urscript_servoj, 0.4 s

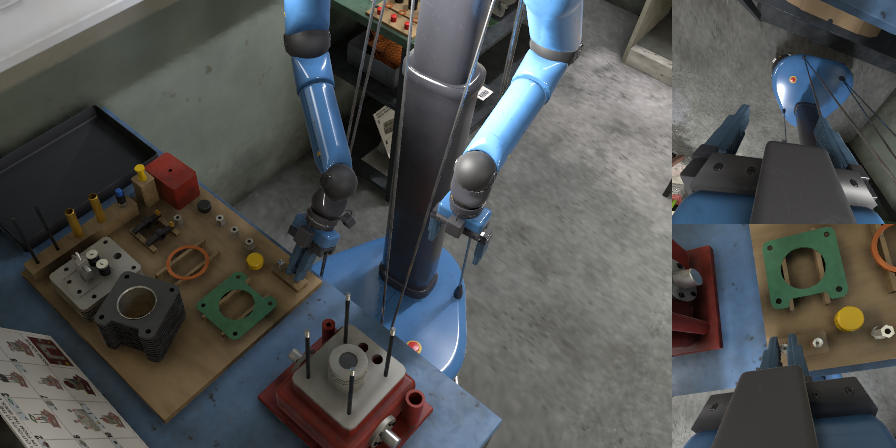R joints -49 -12 83 -35 -56 73, 369 -44 826, 57 -8 -82, -13 -99 0, 14. L joints 1 -44 123 0 -79 -1, 160 216 900, 0 0 -100, 0 -100 0, 94. Torso joints 845. Base. Camera 1025 494 2040, -52 -35 -78, -58 82 2
servoj([-0.8579, -0.2099, 1.4532, -0.6157, -0.9766, 1.2745]) # right
rq_move(218) # right
servoj([0.0110, -0.7658, 2.1397, 0.0025, -1.3717, -0.0132]) # left
rq_move(0) # left
set_torso([0.845])
set_base([0.000, 0.000, 0.0000])

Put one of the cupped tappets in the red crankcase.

servoj([-0.8580, -0.2218, 1.4970, -0.6037, -1.0028, 1.2529]) # right
rq_move(254) # right
servoj([0.0119, -0.7658, 2.1397, 0.0015, -1.3710, -0.0139]) # left
